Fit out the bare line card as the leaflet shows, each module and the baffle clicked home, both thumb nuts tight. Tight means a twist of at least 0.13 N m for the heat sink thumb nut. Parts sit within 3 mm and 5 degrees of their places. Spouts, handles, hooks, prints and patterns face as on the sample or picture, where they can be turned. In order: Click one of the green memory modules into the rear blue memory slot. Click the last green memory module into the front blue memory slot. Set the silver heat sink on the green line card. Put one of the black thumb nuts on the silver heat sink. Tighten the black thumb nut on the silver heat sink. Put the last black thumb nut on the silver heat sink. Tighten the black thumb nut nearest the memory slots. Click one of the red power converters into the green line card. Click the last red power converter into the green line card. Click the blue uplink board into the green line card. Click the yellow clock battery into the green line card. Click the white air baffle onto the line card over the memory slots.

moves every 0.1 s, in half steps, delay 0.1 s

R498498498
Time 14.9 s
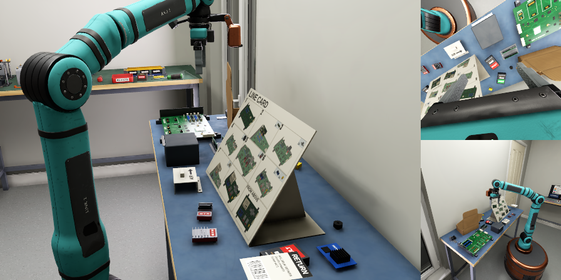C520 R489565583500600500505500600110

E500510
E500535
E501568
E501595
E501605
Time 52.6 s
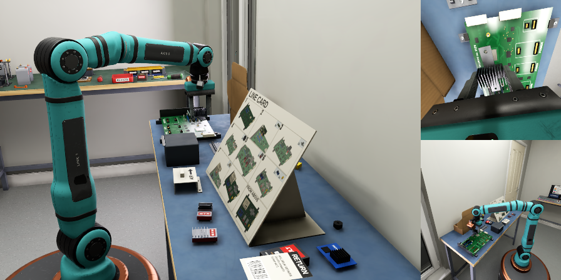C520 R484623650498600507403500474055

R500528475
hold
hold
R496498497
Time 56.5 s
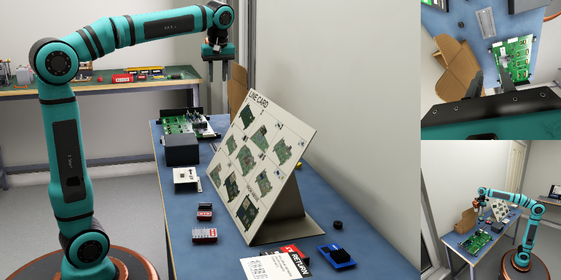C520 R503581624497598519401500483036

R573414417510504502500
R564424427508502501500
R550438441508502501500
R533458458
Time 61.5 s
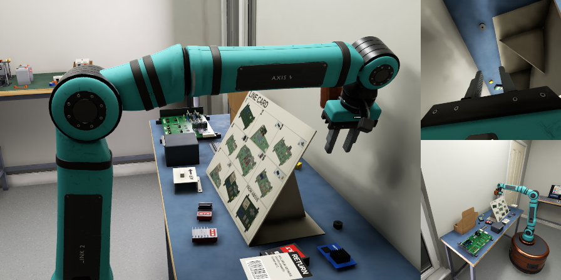C520 R571597480488593536402496479036

R503622468505506497500
R499616475503506497500
R498610479501506496500
R497592483501506496500
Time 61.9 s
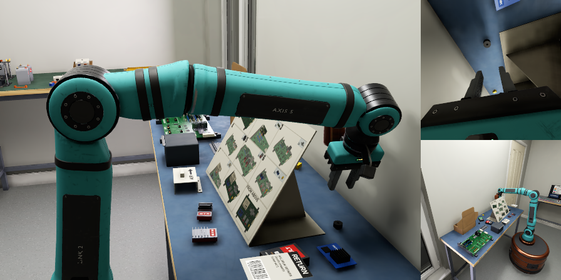C520 R572617475491591540402498481036

R496570487
R497542491
hold
hold
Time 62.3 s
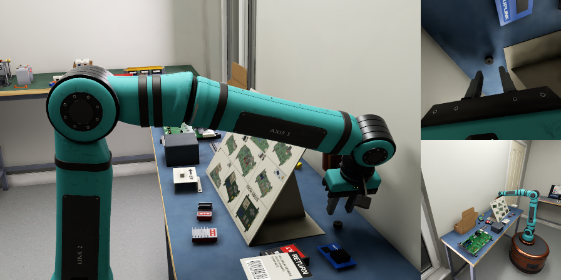C520 R572631473493591540401500484036

hold
hold
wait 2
R498512500
R498528500500498498500
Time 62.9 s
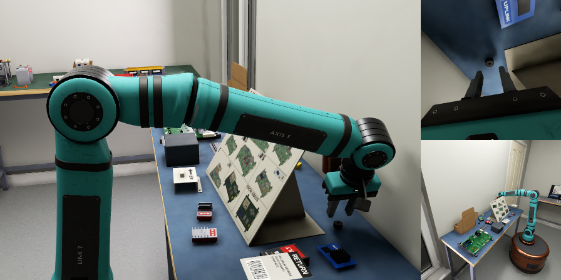C520 R572632473493591540401500484036

R498540500
R498540498
R498530498
R498518498
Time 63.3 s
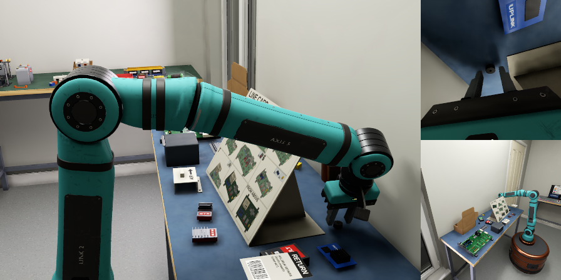C520 R572638473493591540401500483036

hold
hold
hold
R498498500500500500464
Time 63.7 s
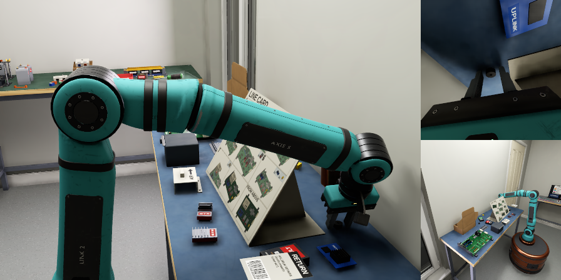C520 R572640473493591540402500483036

hold
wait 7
R498498502
hold
hold
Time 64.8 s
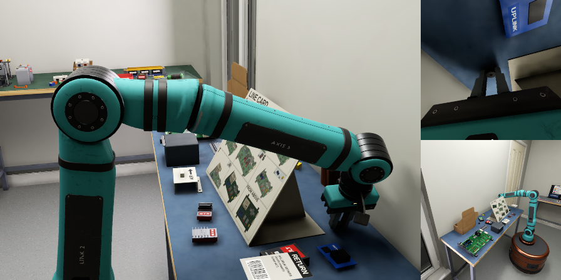C520 R572640473493591540402500483020

hold
hold
R500476500
R500450498
R502414498498500500500
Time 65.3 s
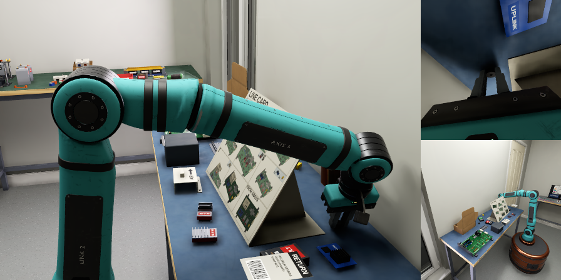C520 R572638473493591540401500483020

R502386498498500502500
R505366505
R505356509498500502500
R501354520
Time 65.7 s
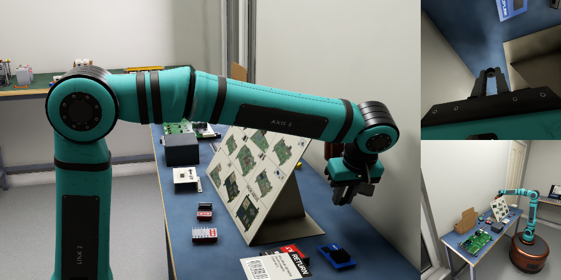C520 R573621473493592539401500483020

R493356531498500502500
R484362548500498502500
R475370565500498500500
R464382579500496498500
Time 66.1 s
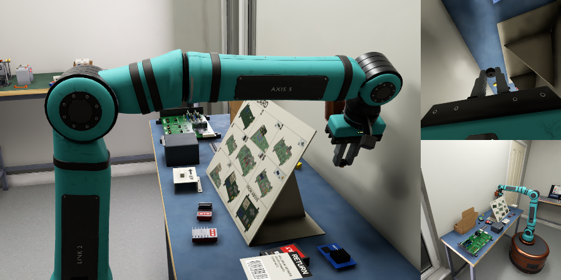C520 R572598478492592538402499483020

R455394592500496498500
R447408602502494498500
R441420609502492498500
R437430614505490497500
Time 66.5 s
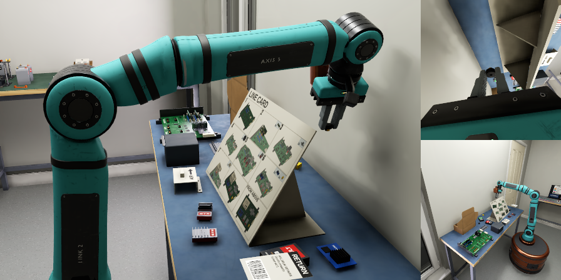C520 R566581493492592538402500480020

R433436617503488496500
R431444618503486497500
R428450620502482499500
R427456621504480499500
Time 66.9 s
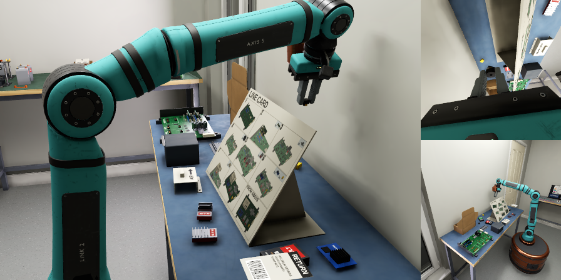C520 R555571512491592538404502474020

R425462622504478501500
R425468623504476501500
R424474624502474501500
R422480624502472501500
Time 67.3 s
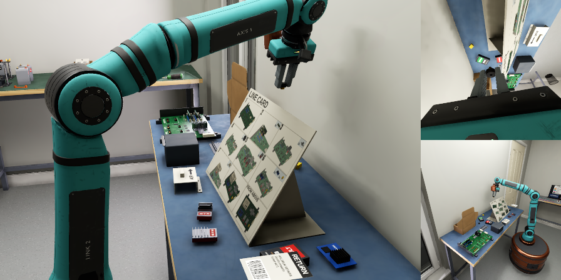C520 R544566532487592537408502462020

R421486623502472501500
R420494624502472501500
R421502623502472501500
R420510622502472501500
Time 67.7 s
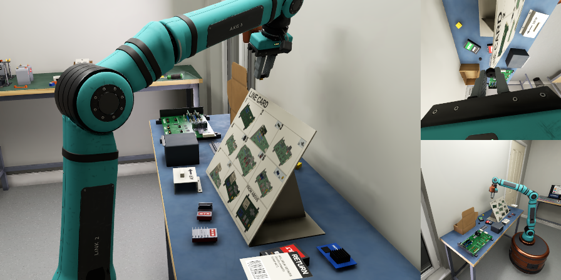C520 R530564555481592535416502446020

R418520621502472501500
R419530617502474501500
R419540614502476501500
R422550612502476501500
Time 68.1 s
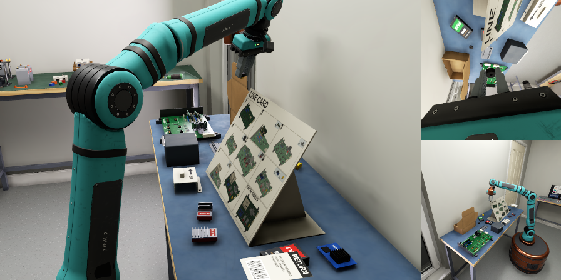C520 R518567572476592532423502436020

R425560607500478500500
R428570605500478500500
R431576601500478500500
R433582597500480500500
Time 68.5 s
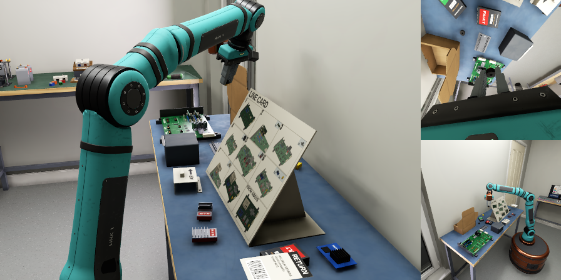C520 R507578590472592528432502427020

R438588596500480500500
R442592593500480500500
R448596592501480502500
R451598592501478502500
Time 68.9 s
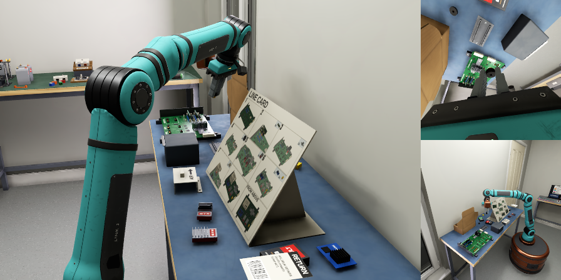C520 R497592606469592524441502419020

R454600591501478502500
R459604590500478500500
R462604587500478500500
R467604583499478503500
